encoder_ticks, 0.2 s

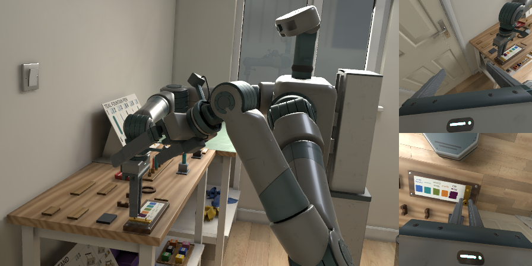R joints 87 -13 -96 79 -92 84 -90, 500 228 831, 0 0 -100, -5 100 0, 17. L joints -22 58 75 132 -83 91 -11, 391 522 1087, 76 -26 -59, -43 -89 -15, 128. Torso joints 639. Base. Camera 113 1365 1349, 18 -96 -22, -98 -19 7
3039,1900,951,2950,1001,3000,1022,17,1798,2708,2899,3555,1109,3088,1927,128,639,0,0,2048

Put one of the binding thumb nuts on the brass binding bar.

3037,1901,949,2951,1000,2998,1022,0,1798,2708,2899,3555,1109,3088,1927,128,639,0,0,2048
